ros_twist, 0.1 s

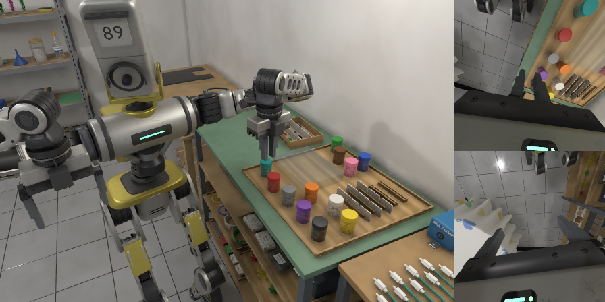R 320 -250 298, 0 0 -100, 0 100 0, 110. L 320 249 237, 0 0 -100, 0 100 0, 18. Base. Camera 902 -243 705, -73 45 -51, 55 84 -5

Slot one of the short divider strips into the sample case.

right_twist: {linear: {x: 0.000, y: 0.000, z: 0.000}, angular: {x: 0.00, y: 0.00, z: 0.00}}
right_gripper: {position: 0.110}
left_twist: {linear: {x: 0.000, y: 0.000, z: 0.000}, angular: {x: 0.00, y: 0.00, z: 0.00}}
left_gripper: {position: 0.018}
cmd_vel: {linear: {x: 0.000, y: 0.000}, angular: {z: 0.36}}
